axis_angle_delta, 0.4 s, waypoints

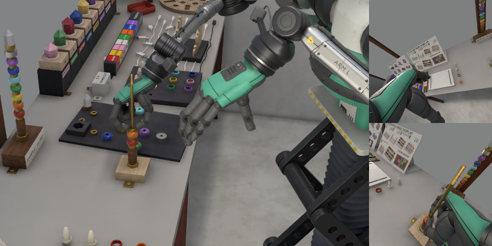R 526 -126 930, 2 34 -94, 100 -5 0, 6, tips 18 32 107, 19 60 108, 7 45 63, -10 43 56, -22 42 51. L 432 250 1174, 0 0 -100, -100 0 0, 96, tips 15 12 123, 21 -106 124, 4 -106 125, -13 -107 122, -28 -104 102. Base. Camera 712 1075 1751, -21 -81 -55, -97 23 4

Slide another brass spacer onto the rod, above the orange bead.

right position: 0.1 -0.1 0.1; rotation: -0.43 -0.49 -0.76 0.1; gripper: 0.0; thumb: -0.1 0.2 -0.2; index: 0.1 -0.6 -0.3; middle: 0.0 0.0 0.0; ring: 0.0 0.0 0.0; little: 0.1 0.0 0.0
left position: 0.0 0.0 0.0
base: 0.0 0.0 0.0
